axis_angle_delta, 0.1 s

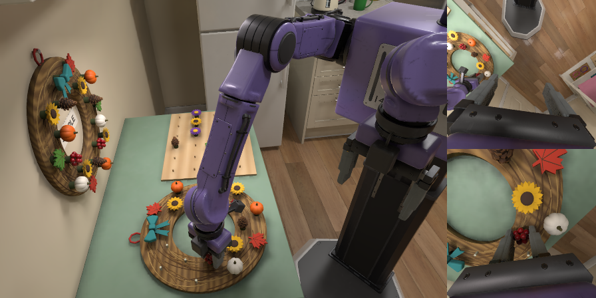R 543 -194 47, 1 -3 -100, -14 99 -3, 32. L 379 56 362, 0 0 -100, 0 100 0, 94. Base. Camera 769 146 738, -49 -59 -64, -74 67 -5

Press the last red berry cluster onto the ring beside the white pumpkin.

right position: 0.2 -0.1 -0.6; rotation: 0.15 0.98 0.12 0.2; gripper: 0.0
left position: 0.4 -0.1 -0.1; rotation: 0.25 0.97 0.01 0.2
base: 0.0 0.0 0.0
